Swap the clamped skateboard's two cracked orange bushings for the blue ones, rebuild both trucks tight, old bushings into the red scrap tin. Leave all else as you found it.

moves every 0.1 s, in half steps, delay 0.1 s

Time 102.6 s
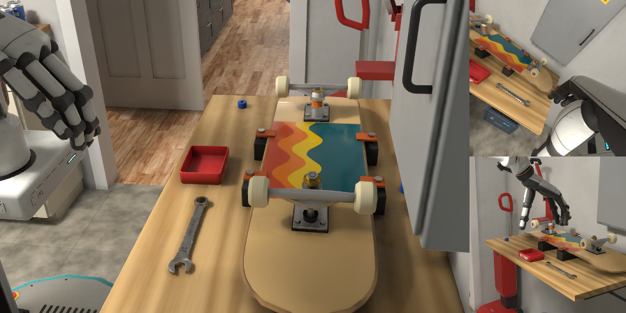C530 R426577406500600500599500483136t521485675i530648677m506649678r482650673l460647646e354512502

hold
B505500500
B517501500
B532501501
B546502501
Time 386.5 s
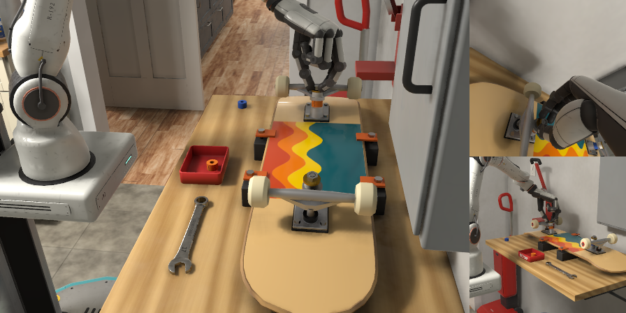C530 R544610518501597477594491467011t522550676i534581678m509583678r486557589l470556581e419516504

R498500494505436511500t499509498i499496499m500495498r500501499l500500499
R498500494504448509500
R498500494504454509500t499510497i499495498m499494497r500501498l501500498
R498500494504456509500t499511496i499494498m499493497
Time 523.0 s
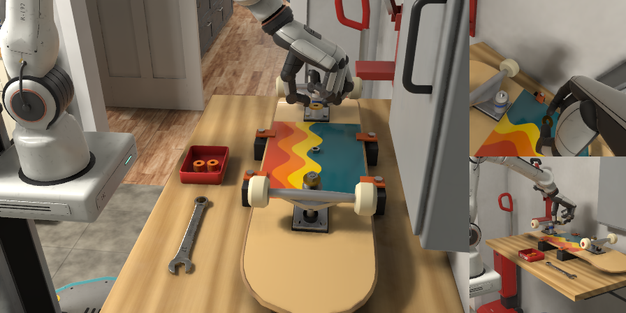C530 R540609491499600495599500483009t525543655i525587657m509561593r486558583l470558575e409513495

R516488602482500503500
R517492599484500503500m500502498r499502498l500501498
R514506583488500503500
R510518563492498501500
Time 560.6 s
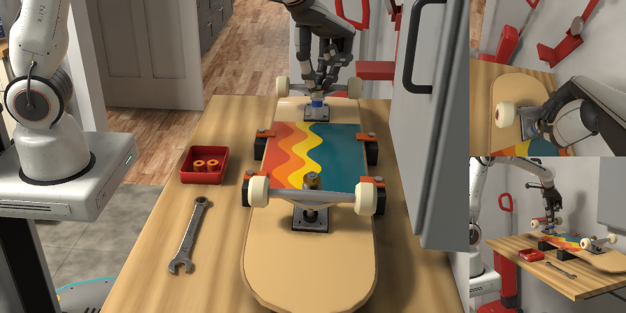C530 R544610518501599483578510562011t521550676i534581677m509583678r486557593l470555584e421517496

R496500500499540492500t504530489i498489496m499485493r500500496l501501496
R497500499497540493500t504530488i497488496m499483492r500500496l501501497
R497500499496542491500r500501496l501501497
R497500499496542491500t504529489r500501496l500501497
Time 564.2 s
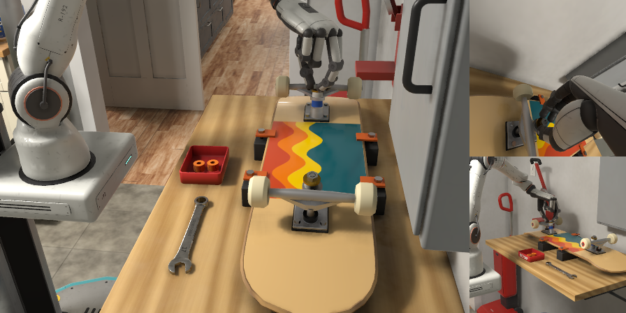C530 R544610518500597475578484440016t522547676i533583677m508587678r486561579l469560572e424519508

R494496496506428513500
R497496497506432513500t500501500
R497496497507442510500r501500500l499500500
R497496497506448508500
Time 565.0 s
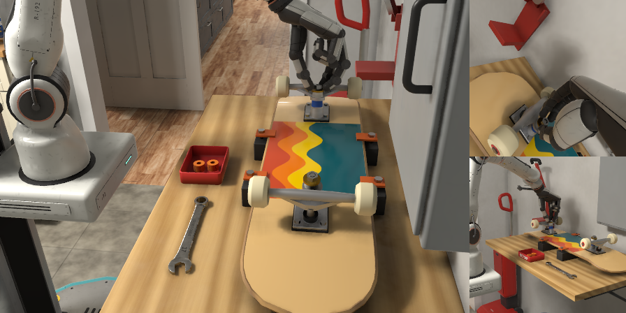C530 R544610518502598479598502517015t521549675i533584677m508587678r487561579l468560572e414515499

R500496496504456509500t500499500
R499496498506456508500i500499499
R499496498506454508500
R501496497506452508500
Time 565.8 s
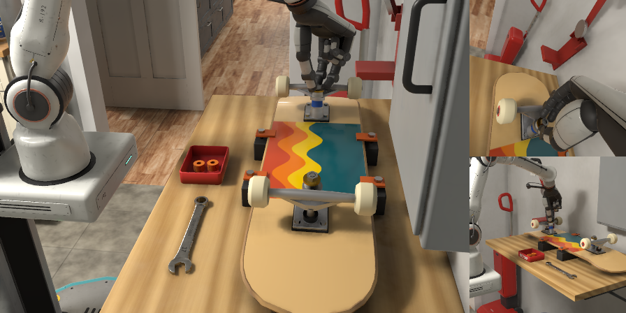C530 R544609518501599483572511568016t521548675i533583677m508587678r486561580l468560572e423517496

Rt500497501i500503501m501500500r500498509l502496507
R497498499500502500500t500502501i500497501m501495500r500497513l501497511
R497498499500504500500t500504501m501495500
R497498499500506500500t500505500i500495500m500495500
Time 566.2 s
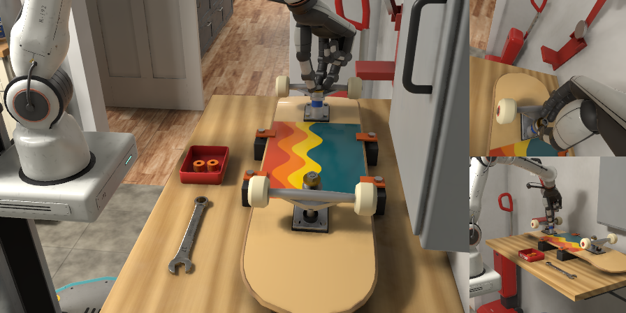C530 R544610517501599483573511568015t521547677i533584678m509584678r486557591l470555582e423517496

R497498499501508497500t500501499i500499499m500499499
R497498499500514496500t501508497i499496498m500495497r500501498l501500499
R497498499498520494500t502515495i499493497m500493496r500500496l501501496
R497498497498530494500t502519494i499492497m500491496r500500496
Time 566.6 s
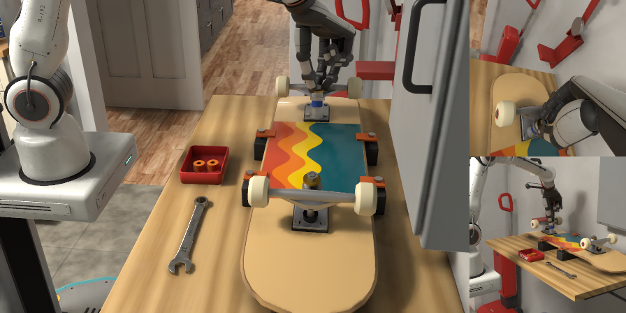C530 R544610518501599484577510563011t521550676i533581678m509583678r486557593l470555584e421517496

R495500498499538492500t503525491i498488496m499487494r500500496l501501496
R496500500498540490500t504528489i497487495m499485493r500500496l501501497
R496500500496540491500r500500496l501501497
R497500499497542493500t504526490m499484492r500501496l500501497
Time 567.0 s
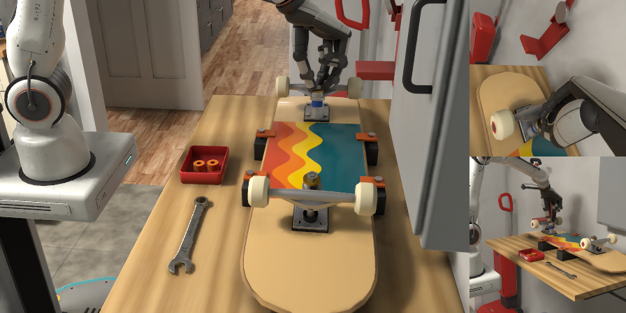C530 R544610517502598482591506541007t521552675i534580677m509583678r486557588l470557579e416515497

R497500499497542493500t504525491m499484493r499501496l500501497
R497500499497542493500t504524491i497488496r499501496l500501497
R497500499496544491500t504523491i497489496m500486493r499501497l500501497
R497500499498550490500t504522492m500486493r500502497
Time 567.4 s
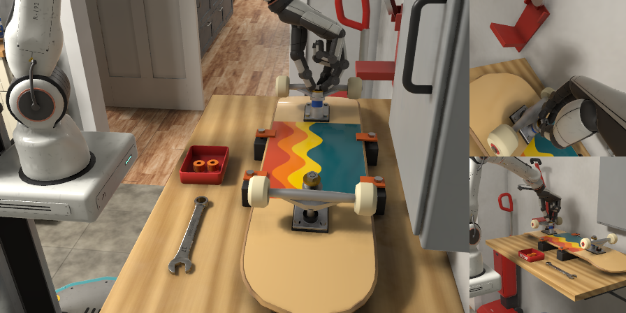C530 R544610518502598480600499507007t520553675i534580677m508582678r486558582l470559574e414515500

R499500498498554490500t504521492i498490496l500501498
R499500498497560488500t504520493m500487493r500502499
R497500499494570487500t503520493m499487494r499502499
R499500498496576486500
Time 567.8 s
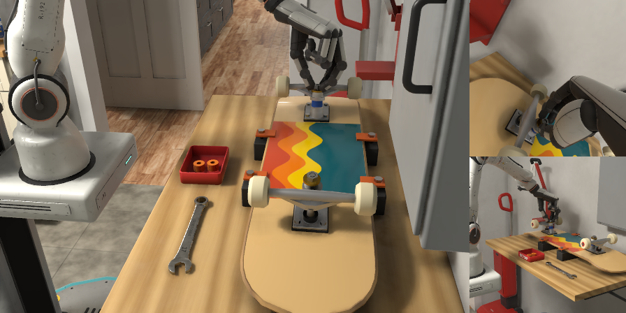C530 R544610518503598479596491472007t521552676i534579677m509582678r486560580l469560572e417516503

R499500498496576486500
R499500498496578486500
R500500500496578486500m500490495
R499500498497576488500
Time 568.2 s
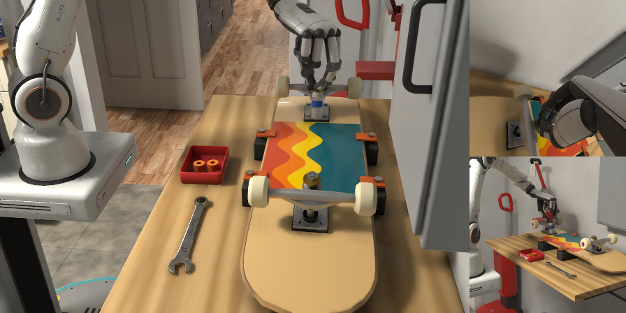C530 R544610518502597476563480425007t521552676i534579677m508581678r485561579l469560572e429522512

R499500498497576488500
R499500498498558490500
R499500498498526496500
R497500497501506502500
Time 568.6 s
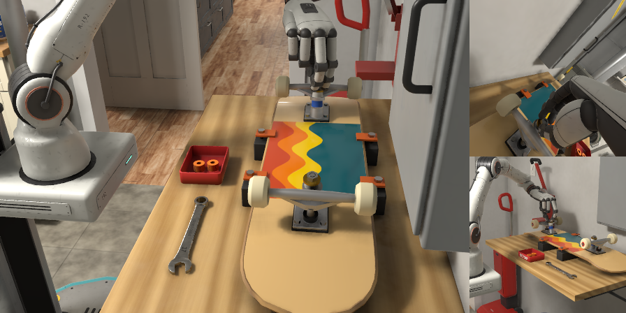C530 R545610518499596474516474405007t521552676i534579677m508582678r485561579l469560572e444533521

hold
hold
Rt503519494i498492497
R497498497501496502500t501509498i499496499m500495498
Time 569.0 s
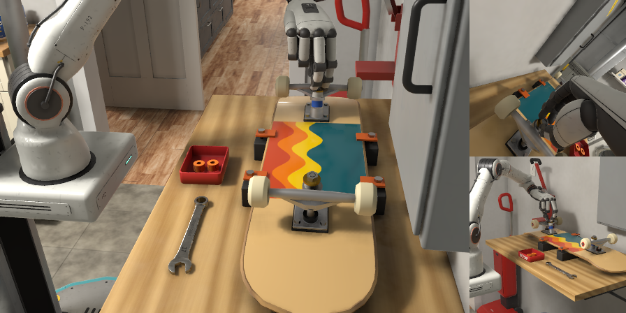C530 R545610518498596473514474404007t521552676i534579677m508581678r485561579l469560572e446535521

R497498497501492502500t500499500i500501500m500501500
R497498497502488504500
R497498497502480506500t500499500i500502500m500502500
R496498495504456509500t500499500i500502500m500503500
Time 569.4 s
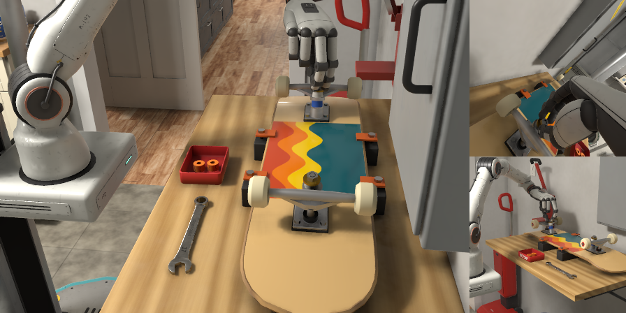C530 R545610518498596473523474406011t521549676i534581677m508583678r485561579l469560572e443532520

R494498496504432514500t500498500i500503500m500504500
R492498497505420517500t500498499
R494498496505418517500
R494496496505420515500r501500500l499500500
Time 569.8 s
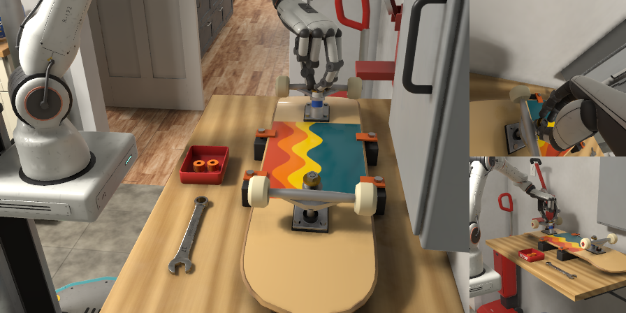C530 R544610518499597474566481427017t521547676i534584677m508586678r485561579l469560572e432523514

R495496498506420515500
R495496498506424515500t500501500
R497496497506430515500i500501500r500499501l501499501
R497496497507438512500r499499501
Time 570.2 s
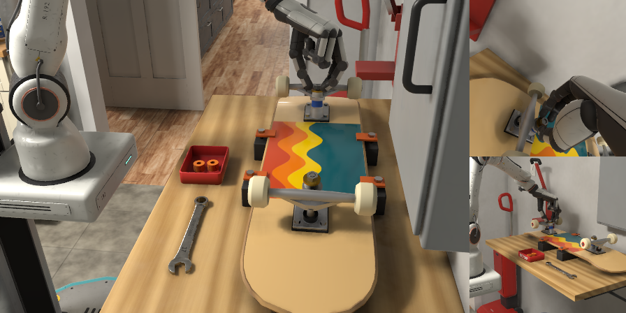C530 R544610518501597477598495480017t521547675i534584677m508586678r486561580l468559572e417516503

R498496496506448508500
R498494496505454507500
R498496496506456508500
R500496496506456508500t500499501i500501500r500499503l501500502
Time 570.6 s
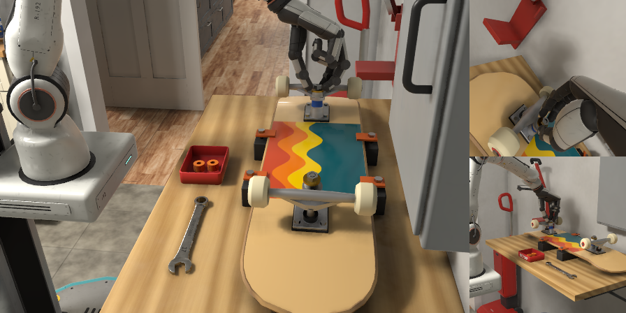C530 R544610518501598479599502517017t521547675i534585677m508586678r486560580l468559573e414515499

R501496497505458507500m501501500r500498509l502498507
R501494497505458507500i500502501r500498508l501498505
R499494498504456509500r500499504l501496505
R501496497504454509500r500500503l501498504
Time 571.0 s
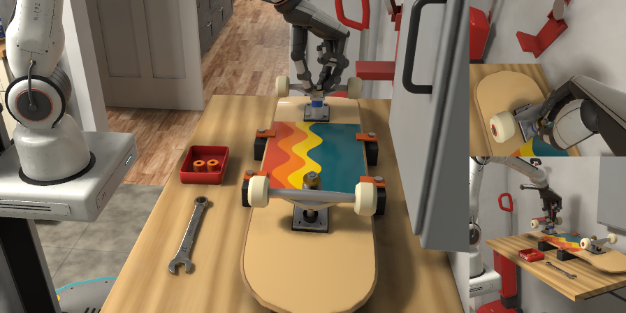C530 R544610517501598481588508546019t521546676i534587678m509587678r486557589l469556579e417515497

R501496497506450508500i499500500r500500503
R502496499506452508500r500500503l501500502
R500496500505468507500r500500503l500501502
hold
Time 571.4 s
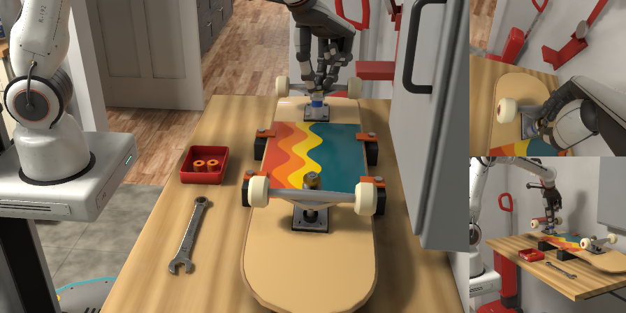C530 R544610517501598483570512571019t521546676i533587678m509587678r486557592l470555583e423517496

hold
hold
R499498498500502500500t500505500i500495500m500495500l501500501
R499498498500504500500
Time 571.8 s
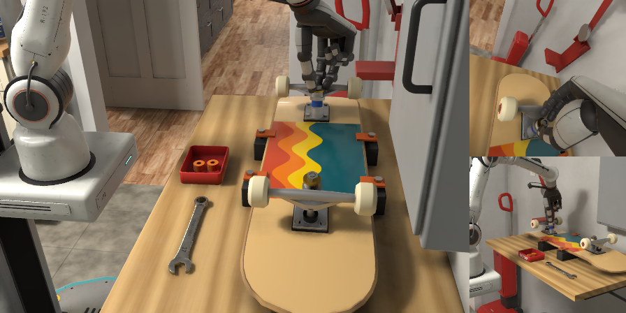C530 R544610517500599484568512572017t521547677i533586678m509586678r486557594l470556584e425518496

R497498499499506498500i500494500m500495500
R497498499499510498500t500503499i500499499m500499499
R497498499500516496500t501513495i499494497m500495497r500500497l500500498
R497500499499524494500t503523492i498490496m499490495r500500496l500500496
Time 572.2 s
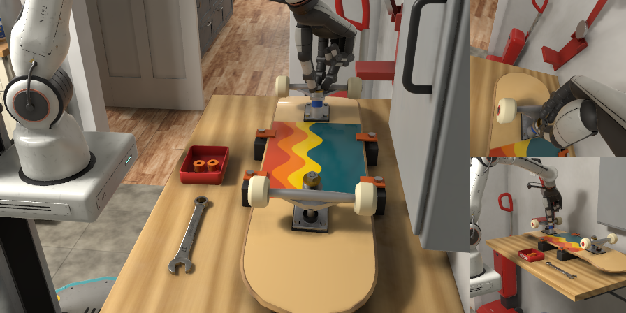C530 R544610517500599484574511566010t521550676i533581677m509583677r486557593l470555584e423517496

R496498500499534492500t504528489i498487495m499487494r500500496l501500496
R496498500497540493500t504530488i497487495m499485493r500500496l501501496
R497500499496544491500t505530488i497487495m499484493r500500496l501501496
R497500499498544490500m499484492r500501496
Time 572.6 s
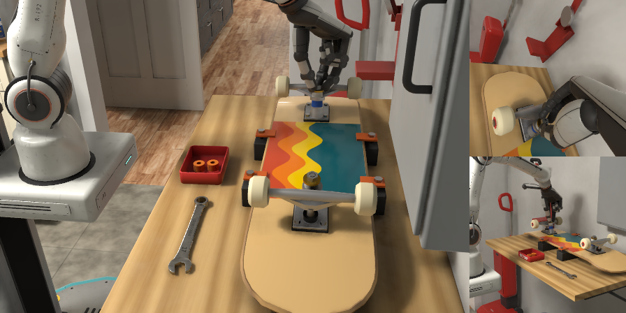C530 R544610517501598482588507546007t520553675i533580677m509583678r486557588l470556579e418516497

R497500499498542490500t505528489r500501496l500501497
R497500499496542491500t505527489r500501496l500501497
R499500498497542493500t505526491i497488496m500485493r500501496l500501497
R499500498497546493500
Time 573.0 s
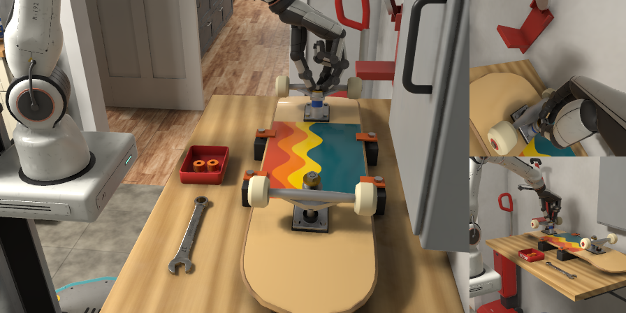C530 R544610518503598481599500513007t521553675i533580677m508583678r486558582l470558575e414515499

R499500498496548491500t504524491m500486493r499501497l500501498
R499500498496552491500t504523491i498488495m500486493r499502498l500501498
R499500498497558488500t503521492i498490496m500487494l500501499
R499500498496570486500t503519493m500488494r500502499
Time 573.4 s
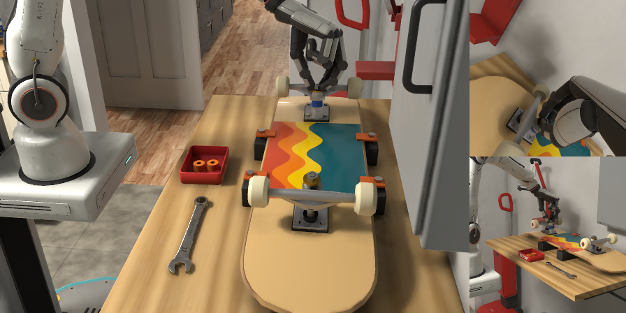C530 R544610518502598479596492474007t521553676i534580677m509583678r486560580l469559572e417516503

R499500498495578485500i498491497
R499500498495580485500
R499500498496580486500t503520493
R499500498496578486500
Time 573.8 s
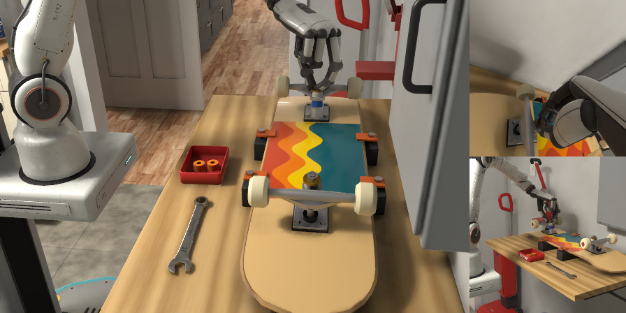C530 R544610518502597476570482431008t521552676i534580677m509583678r486561580l469559572e425519509

R501500497496580486500
R501500497497578488500
R499500498499560492500
R497500499498528496500
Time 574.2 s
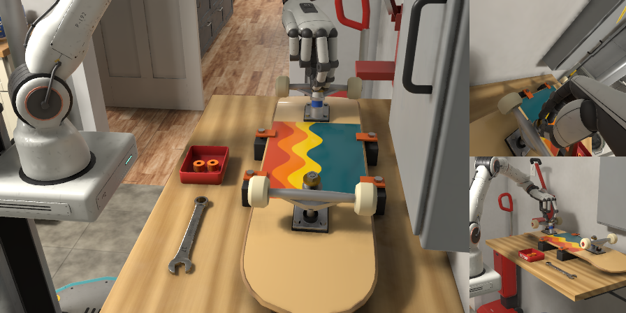C530 R545610518498597474516475405008t520552676i534579677m509583678r486561580l469559572e444534521

R497500497
hold
Rt505519493i498493497
R497500497502496504500t502509498i499497499m499494498
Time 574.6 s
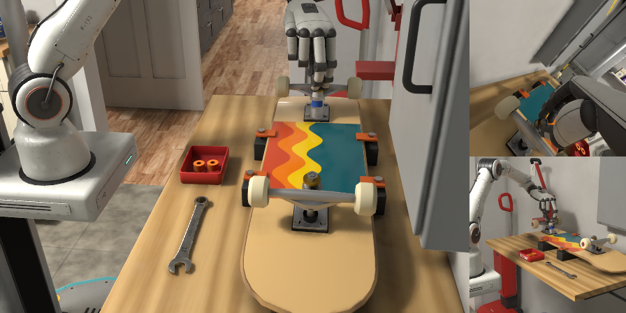C530 R545610518498596473513474404008t520552676i534579677m509583678r486561580l469559572e445535521

R497498497502494504500t499500500i500500501m500501500
R496498495502490504500t500499500i500501500
R496498495502484504500t500499500i500501500m500503500
R495498498503466507500t500499499i500502499m500503500
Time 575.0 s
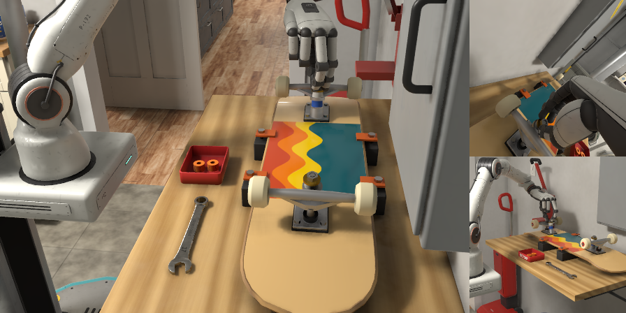C530 R545610518498596473521474406012t520549676i534581678m509584678r486561580l469559572e443533520

R495498498504440514500t500498499i500503499m500503500
R494498496505424515500i500503500
R494498496505420515500
R494498496505418517500t499500500
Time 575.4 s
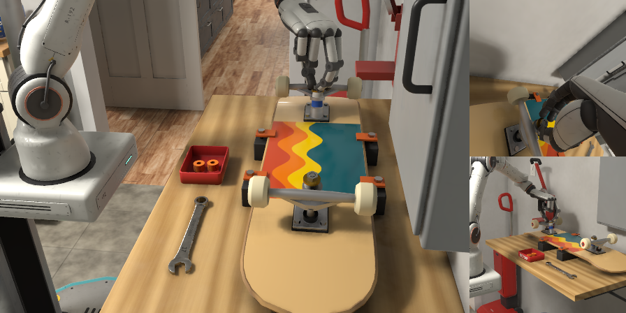C530 R545610518500597474561480423018t520546676i534584677m509587678r486561580l469559572e434525515

R494498496505418517500
R494496496506422515500t500501500i500501500r500499501l500499501
R495496498507430512500
R497496497507434512500
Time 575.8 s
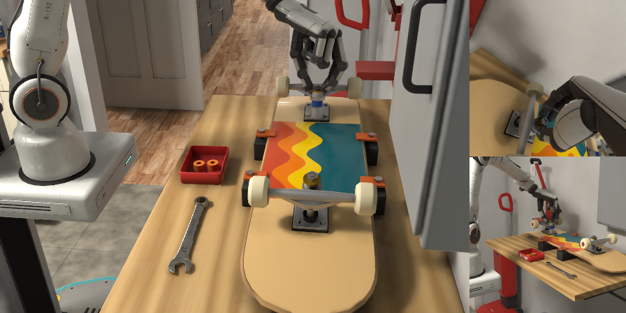C530 R544610518501597477597493475018t520547676i534585677m509587678r486560580l469558573e417516503

R498496496507442510500
R498494496506452508500r500500502l501500502
R498496496505456507500t500499501i500501500r500499502l501498503
R498496496505456507500t501499501r500499503l501497504
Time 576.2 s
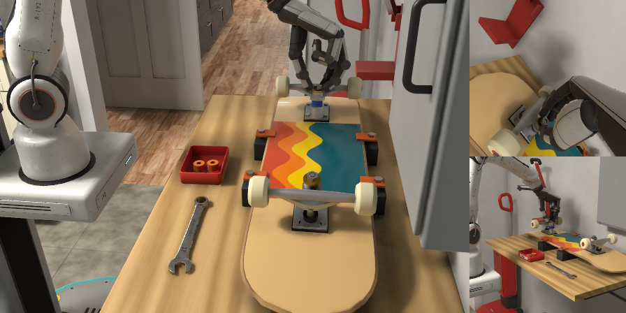C530 R544610518501598479600501509017t520547676i534585677m509587678r486560582l469558574e415515500

R498496496504456509500r500499503l501497504
R499496498504458509500i500501500r500498509l501498504
R501496497506458508500l501500502
R501496497506456508500r500499506l501500502
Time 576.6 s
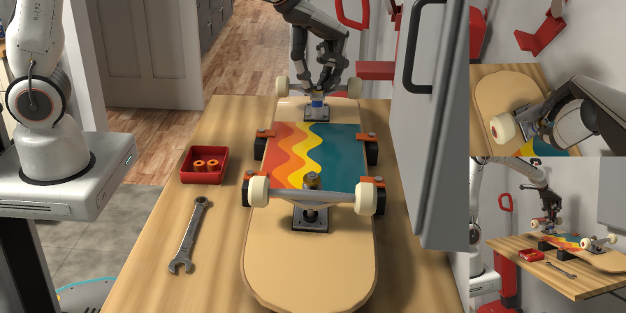C530 R544610518501598480591507540019t521546677i534586677m509587678r486557589l470554580e416515498

R501496497504452509500l501500503
R501496497504448509500i500500501r499500502
R502496499505460507500l500500502
R500496500506482504500l500501502
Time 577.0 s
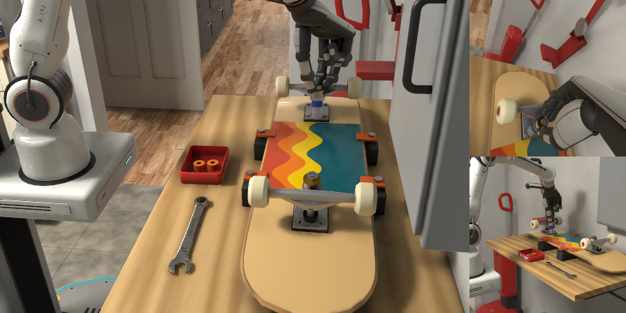C530 R544610517501598483570512571019t521546677i534586678m509587678r486557594l470554583e424518496

Ri500501500
hold
R497498499500500500500
hold
Ri500501500
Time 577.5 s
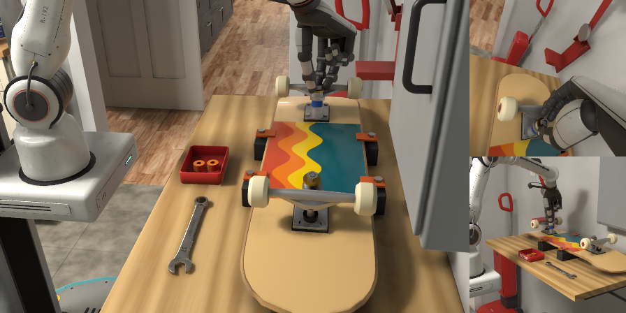C530 R544610517500599484568512572019t521546677i534587678m509587678r486557594l470555584e425518496

hold
Rt500505500i500496500m500495500
R497498499499502498500
R497498499499506498500t500505500i500495500m500495500
R497498499499508498500t501505498i499498499m500498499
R497498499499512498500t502518494i498493497m499492496r500501496l500501498
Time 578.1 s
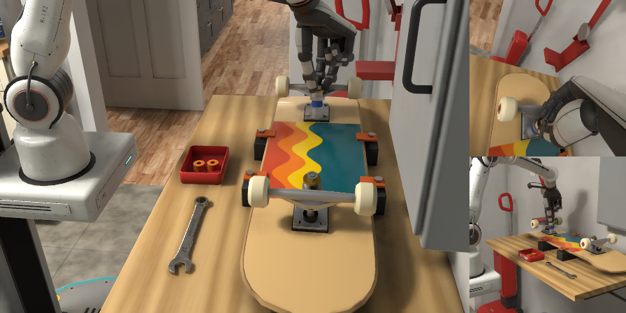C530 R544610517501599484570511571012t521549677i534583678m509583678r486557594l470555584e424518496

R497498499500520496500t503528489i498489495m499487493r500500496l501501496
R497498499499530494500t503528489i498488496m499486493r500500496
R497500499499538492500t504529488i498488496m499485493r500500496l501501496
R497500499496542491500t504530488i497488496m499484492r500501496l501501497
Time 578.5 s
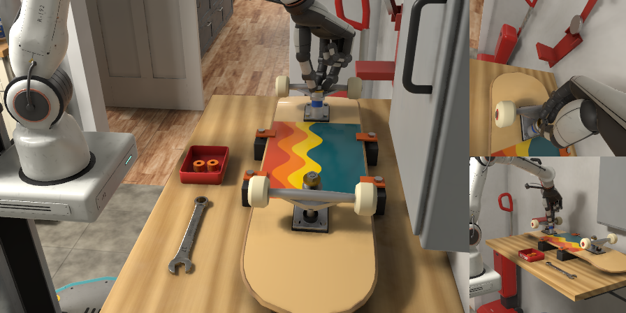C530 R544610517501599483582509557007t521553676i533580677m508583678r486557590l470556580e419516497

R497500499496544491500t504529488r500501496l501501497
R497500499496542491500t504527489r500501496l500501497
R497500499496542491500
R497500499498542490500t504526491i498489496m500485493r500501496l500501497
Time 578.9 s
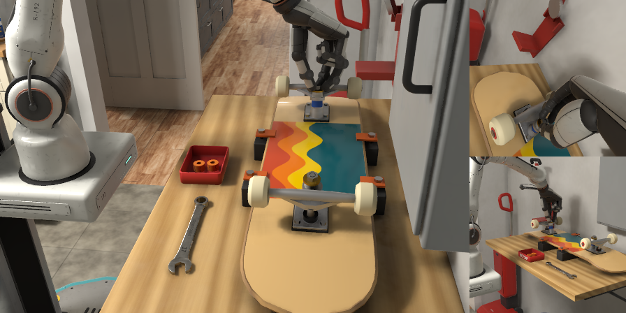C530 R544610518502598481596503528007t521553675i533580677m508583678r486558584l470558576e414515498

R499500498499542492500t504525491r500501496l500501497
R499500498497546493500t504524491r500501497
R499500498496550491500t503523491i498490496m500486493r499502498
R499500498496554491500t503521492i498491496
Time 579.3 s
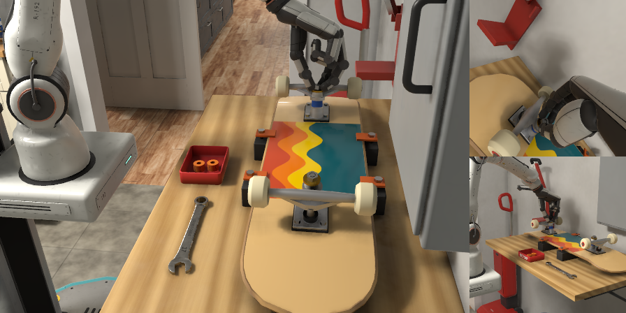C530 R544610518503598480600496496007t521553676i534580677m508583678r486559580l469559573e414515501

R499500498497564488500i498491497m500487494r499502499
R499500498496574486500
R499500498495578485500t503522492r500501499
R501500497495582485500
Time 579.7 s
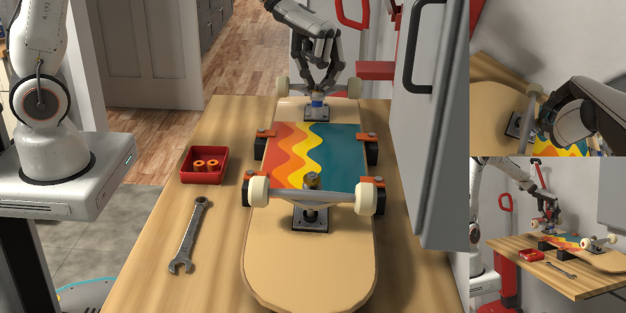C530 R544610518502597478589488456007t521553676i534580677m509583678r485561580l469559573e420517505

R501500497496580486500
R501500497496580486500
R501500497496580486500t502521492i498492497m499488494
R499500498497574488500
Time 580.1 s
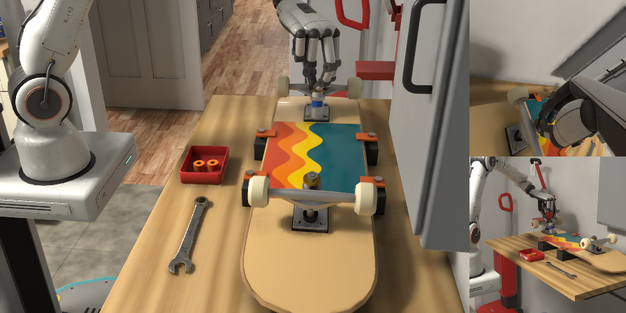C530 R544610518501597475547477415008t521552676i534579677m509583678r486561579l469559572e435526516

R498500496499548494500t503521493i498493497
R497500497500518500500
Rt504522492
hold
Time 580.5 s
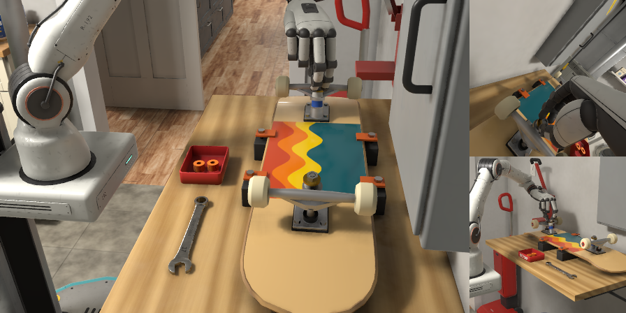C530 R545610518498596474513474404007t520552676i534579677m508582678r486561579l469559572e446535521

Rt502517495i498494498m500491496
R496498495501496502500t501506498i499498499m500497498
R496498495501492502500t500499500i500501500m500501500
R496498495502488504500t500499500m500502500
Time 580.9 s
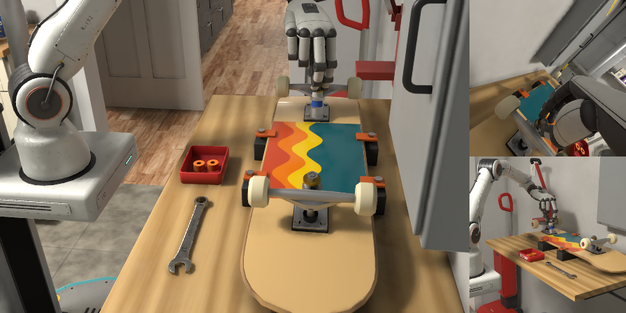C530 R545610518498596473515474405009t521551676i534580677m508582677r486561579l469559572e445534521

R497498497502480506500t500499500i500502500m500503501
R497498497504456509500t500499500i500502500m500503500
R494498496505432515500t500499499i500502500
R491498495505420517500t500499499
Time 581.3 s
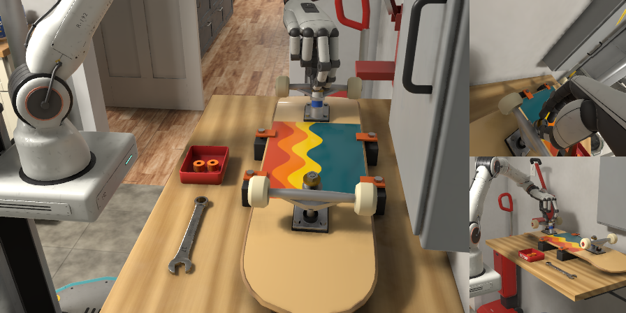C530 R545610518499596473532475409014t521548676i534582677m508585678r486561579l469559572e440530519

R494498496505420517500
R494498496505418515500
R494498496506420515500t499501500
R495496498506424515500
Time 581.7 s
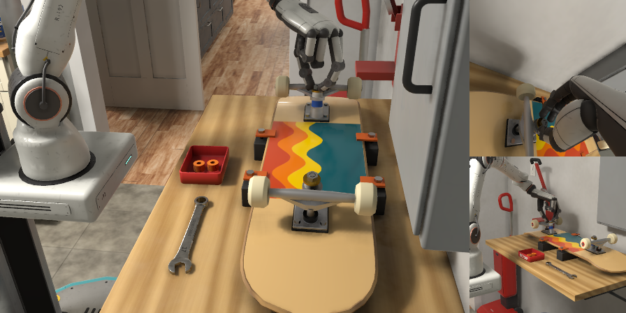C530 R545610518500597475580485442016t521547676i534583677m508586677r486561579l469559572e425519509

R497496497506428515500t499501500r501500500l499500500
R497496497506436513500
R496496495506446508500
R497496497506452508500t501500500r499500500l501500500
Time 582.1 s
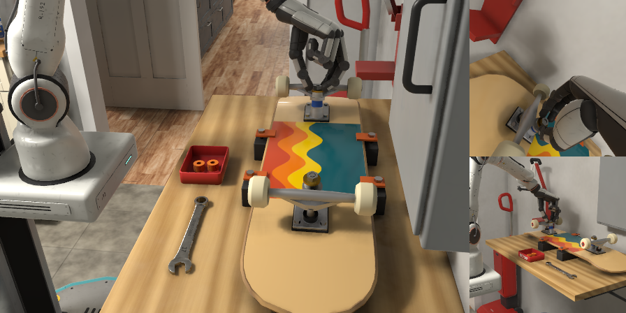C530 R544610518501597478600498495016t520548676i534584677m508586677r487561579l468559572e415515500

R498496496506454508500t501499500i500501500m500501500r499499502l502499503
R500496496506456508500
R500496496505458507500r500499502
R501496497505458507500r500499501
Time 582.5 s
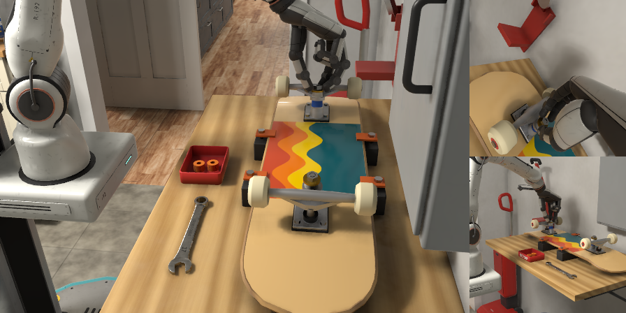C530 R544610518501598480597504524017t521547676i534584677m508587677r486560581l469558575e415515499

R499496498504456509500
R499496498504454509500t500500501i500501501r500499503l500499502
R501496497506452508500
R501494497506454508500t500499500i500501500r500499503l500499502
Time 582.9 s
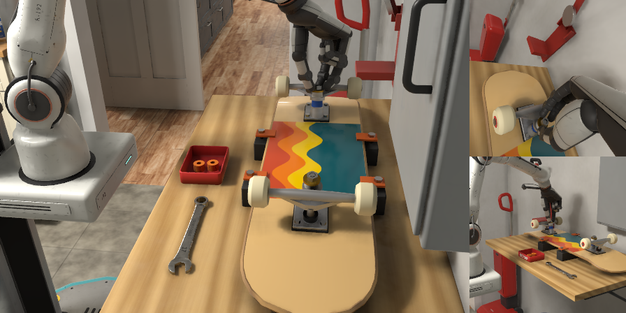C530 R544610517501598481581510558018t521547676i534585678m508587677r486559584l469557576e421516496

R502494499505472507500t500499500i500501500r500500503l501500502
R500496500503490503500r500500503l501500502
Rr500500503l501500502
Rt501500500i500501500r500500503l500500502
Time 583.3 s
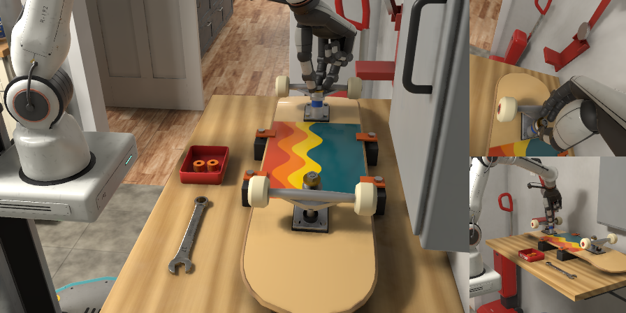C530 R544610518501599483569512571019t521546676i534586678m508587677r486558587l469557579e424518496

Rt501502500i500498500m501498500r500499506l501499505
R499498498500502500500t501504500i500496500m501496500
R498498496499504498500t500504500l501499503
R497498499499506498500t500504500i500496500m500496500
